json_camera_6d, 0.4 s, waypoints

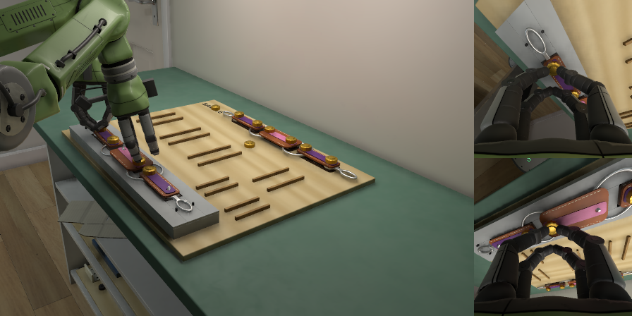R -177 -14 878, 18 86 48, -24 -43 87, 9, tips 17 -13 145, 18 12 146, -18 4 145, -18 -5 145. L -308 -76 1005, -2 95 32, 100 1 3, 10, tips 20 12 145, 18 -13 146, -18 -5 145, -18 4 145. Base. Camera 442, 2 -90 -43
{"right": {"position": [-0.177, -0.014, 0.878], "rotation": [-0.954, 0.269, -0.129, -0.239, -0.431, 0.870], "gripper": 0.009, "thumb": [0.017, -0.013, 0.145], "index": [0.018, 0.012, 0.146], "middle": [-0.018, 0.004, 0.145], "ring": [-0.018, -0.005, 0.145]}, "left": {"position": [-0.308, -0.076, 1.005], "rotation": [-0.022, -0.321, 0.947, 1.000, 0.012, 0.027], "gripper": 0.010, "thumb": [0.020, 0.012, 0.145], "index": [0.018, -0.013, 0.146], "middle": [-0.018, -0.005, 0.145], "ring": [-0.018, 0.004, 0.145]}, "base": [0.000, 0.000, 0.000]}

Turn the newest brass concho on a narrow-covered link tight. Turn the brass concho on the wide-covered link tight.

{"right": {"position": [-0.176, -0.012, 0.879], "rotation": [-0.956, 0.268, -0.120, -0.230, -0.428, 0.874], "gripper": 0.000, "thumb": [0.018, 0.017, 0.126], "index": [0.018, -0.031, 0.114], "middle": [-0.018, -0.036, 0.111], "ring": [-0.018, 0.036, 0.111]}, "left": {"position": [-0.311, -0.074, 1.006], "rotation": [0.202, -0.303, 0.931, 0.978, 0.105, -0.178], "gripper": 0.000, "thumb": [0.019, -0.019, 0.125], "index": [0.018, 0.031, 0.113], "middle": [-0.018, 0.036, 0.111], "ring": [-0.018, -0.036, 0.111]}, "base": [0.000, 0.000, 0.000]}
